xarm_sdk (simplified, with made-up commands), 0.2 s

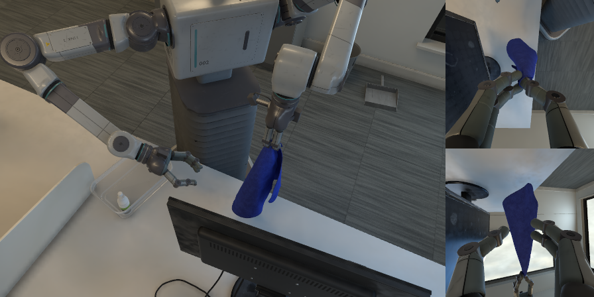R 449 -216 201, 46 79 -40, -87 50 0, 36, tips 0 -27 145, 12 26 146, -12 26 146. L 558 -33 423, 0 0 -100, -67 74 -1, 0, tips 0 8 146, 12 -4 148, -12 0 146. Camera 1004 -353 1080, -56 23 -79, 33 94 4
right.set_servo_cartesian([449.1, -215.8, 201.4, -180.0, 66.1, -120.1])
right.set_gripper_position(241)
right.move_thumb(0.0, -26.8, 145.1)
right.move_index(11.5, 26.0, 146.4)
right.move_middle(-11.5, 26.1, 146.4)
left.set_servo_cartesian([558.5, -33.3, 422.9, -179.7, 0.1, -137.9])
left.set_gripper_position(0)
left.move_thumb(0.0, 7.7, 146.4)
left.move_index(11.5, -4.4, 148.0)
left.move_middle(-11.5, -0.5, 145.8)

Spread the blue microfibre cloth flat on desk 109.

right.set_servo_cartesian([449.1, -215.8, 201.7, -180.0, 66.1, -120.1])
right.move_thumb(0.0, -26.7, 145.2)
right.move_index(11.5, 26.9, 146.4)
right.move_middle(-11.5, 26.0, 146.4)
left.set_servo_cartesian([559.0, -33.5, 422.5, -179.8, 0.0, -140.9])
left.move_thumb(0.0, -11.6, 136.6)
left.move_index(11.5, 12.5, 140.2)
left.move_middle(-11.5, 10.2, 140.2)
